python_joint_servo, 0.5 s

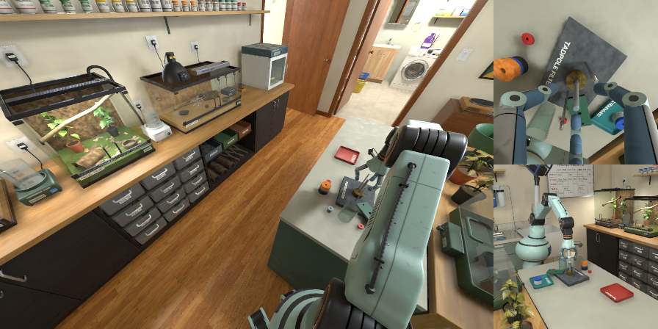R joints 62 51 64 8 62 82, 287 -567 128, 0 1 -100, -85 -53 -1, 63, tips 0 -40 146, 34 20 146, -34 20 146. Torso joints 283. Base. Camera 47 176 739, 66 -29 -69, -41 -91 0
arm.servo_j([1.086, 0.898, 1.115, 0.139, 1.083, 1.428])
arm.gripper.move(0.063)
arm.move_thumb(0.000, -0.040, 0.146)
arm.move_index(0.034, 0.020, 0.146)
arm.move_middle(-0.034, 0.020, 0.146)
torso.move(0.283)
base.move(0.000, 0.000, 0.000)

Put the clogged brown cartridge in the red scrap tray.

arm.servo_j([1.076, 0.994, 1.136, 0.156, 0.960, 1.432])
arm.gripper.move(0.054)
arm.move_thumb(0.000, -0.036, 0.146)
arm.move_index(0.030, 0.018, 0.146)
arm.move_middle(-0.030, 0.018, 0.146)
